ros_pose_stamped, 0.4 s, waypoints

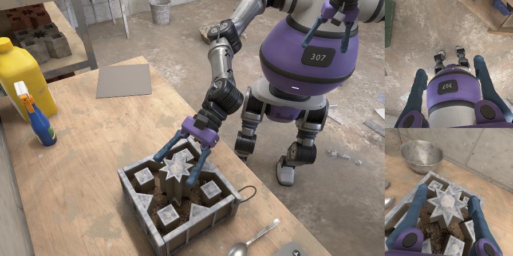R 835 -418 1056, 76 -41 -50, -47 -88 0, 86. L 373 -64 1172, 0 0 -100, 0 -100 0, 100. Camera 1174 -328 1570, -67 -11 -73, -20 98 4
right_pose: {position: {x: 0.8353, y: -0.4181, z: 1.0555}, orientation: {x: 0.841, y: -0.210, z: 0.483, w: 0.121}}
right_gripper: {position: 0.0863}
left_pose: {position: {x: 0.3725, y: -0.0643, z: 1.1719}, orientation: {x: -1.000, y: 0.000, z: 0.001, w: 0.000}}
left_gripper: {position: 0.1000}

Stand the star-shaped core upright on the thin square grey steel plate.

right_pose: {position: {x: 0.8002, y: -0.4455, z: 1.1155}, orientation: {x: 0.840, y: -0.213, z: 0.483, w: 0.122}}
right_gripper: {position: 0.0768}
left_pose: {position: {x: 0.3712, y: -0.0635, z: 1.1723}, orientation: {x: -1.000, y: 0.000, z: 0.000, w: 0.000}}
